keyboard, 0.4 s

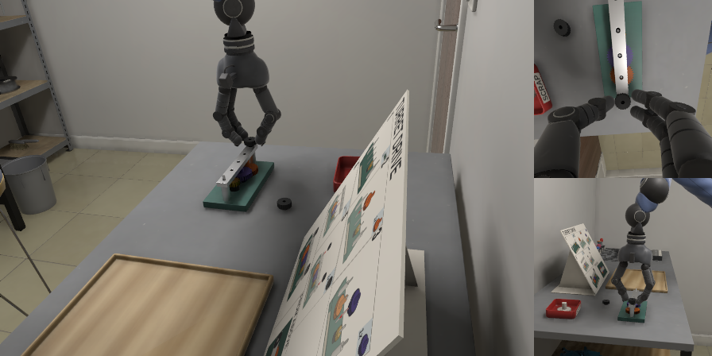R -68 376 887, 1 100 0, -91 1 43, 26, tips 0 -25 176, 15 23 177, -15 24 178. Base. Camera 1282, -4 48 88, 100 8 0

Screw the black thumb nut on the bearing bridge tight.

> w1 q44 j1 x1
